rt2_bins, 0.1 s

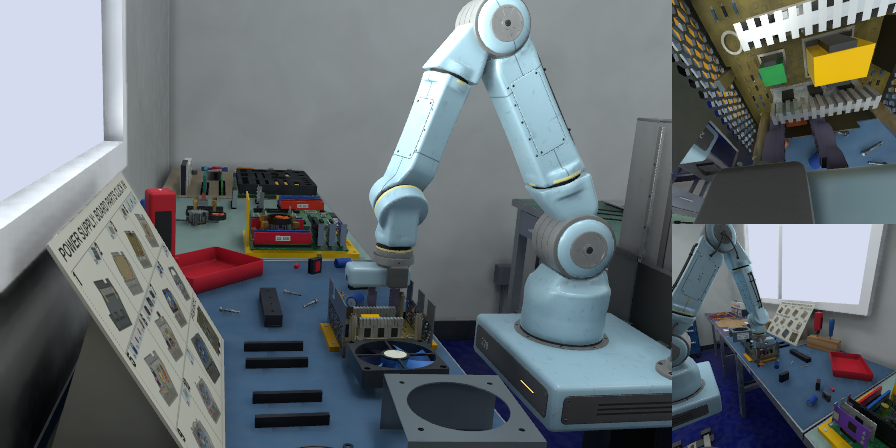R 399 25 25, 1 0 -100, 100 -1 1, 25. Base. Camera 693 1067 411, -18 -96 -21, -98 17 6

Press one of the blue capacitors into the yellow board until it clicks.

0 128 128 133 128 128 128 168 128 128 128
